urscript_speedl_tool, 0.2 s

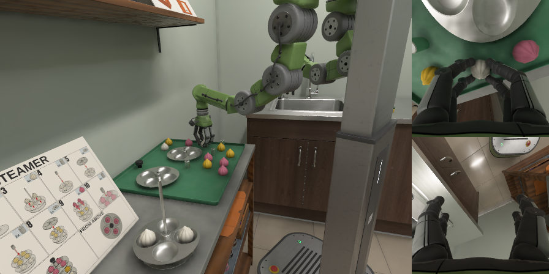R 438 278 1453, 0 100 0, -73 0 -69, 126, tips 18 -74 147, 18 74 147, -18 74 147, -18 -74 147. L -33 460 1213, 0 100 0, -71 0 71, 17, tips 19 16 147, 18 -17 148, -18 -17 148, -18 18 147. Base. Camera 490, -2 33 94, 100 5 0

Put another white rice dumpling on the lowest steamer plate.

speedl(in_tool([0.000, 0.000, 0.000, 0.00, 0.00, 0.00]), a=5) # right
rq_move(0) # right
set_thumb([0.000, 0.000, 0.000]) # right
set_index([0.000, 0.000, 0.000]) # right
set_middle([0.000, 0.000, 0.000]) # right
set_ring([0.000, 0.000, 0.000]) # right
speedl(in_tool([0.000, 0.000, 0.000, 0.00, 0.00, 0.00]), a=5) # left
rq_move(251) # left
set_thumb([0.000, 0.022, -0.006]) # left
set_index([0.000, 0.008, -0.011]) # left
set_middle([0.000, -0.011, -0.010]) # left
set_ring([0.000, 0.017, -0.010]) # left
set_base([0.000, 0.000, 0.00])
